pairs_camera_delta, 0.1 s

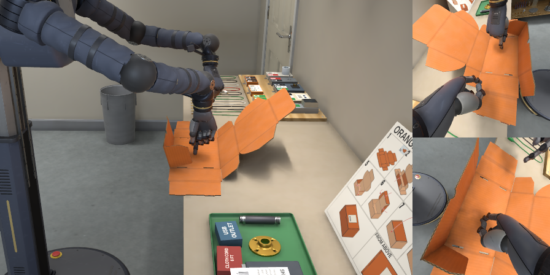R -35 40 1470, -16 98 -15, 19 18 97, 0, tips 32 78 94, 29 108 121, 5 40 64, -10 38 59, -22 38 54. L -17 -137 1745, -41 81 42, -58 -59 57, 0, tips 32 -78 95, 29 -110 121, 6 -40 63, -10 -37 59, -22 -37 55. Base. Camera 1505, 3 -92 -40

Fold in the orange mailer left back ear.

R: position x=-1 y=+9 z=+0 rotation rx=-0.3 ry=+0.0 rz=+0.1 index index_x=+0 index_y=+1 index_z=+0 middle middle_x=+0 middle_y=+0 middle_z=+0 ring ring_x=+0 ring_y=+0 ring_z=-1 little little_x=+0 little_y=+0 little_z=+0 | L: position x=+16 y=+8 z=+22 rotation rx=-3.5 ry=-8.0 rz=-1.9 thumb thumb_x=+0 thumb_y=+0 thumb_z=+0 index index_x=+0 index_y=+0 index_z=+0 middle middle_x=+0 middle_y=+0 middle_z=+0 ring ring_x=+0 ring_y=+0 ring_z=+0 little little_x=+0 little_y=+0 little_z=+0 | base forward=+0 left=+0 turn_left=+0.0
